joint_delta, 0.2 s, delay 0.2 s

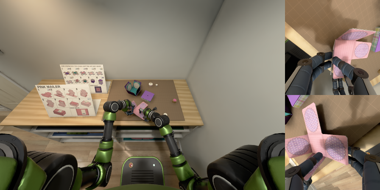R joints -20 -14 120 34 -45 145, 468 -3 74, 34 34 -88, -62 -62 -48, 45, tips 0 -31 146, 12 30 146, -12 31 147. L joints -5 -4 121 36 -75 149, 490 90 101, 11 -26 -96, 72 -64 25, 0, tips 0 7 145, 12 -7 146, -12 -7 146. Torso joints 628. Base. Head 0 52. Camera 108 0 807, 62 0 -79, 0 -100 0

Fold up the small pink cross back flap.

R506552470472453526499t500499499i500500500m500501500 L463460492456579462500t500492496i500507497m500507497 B500500500
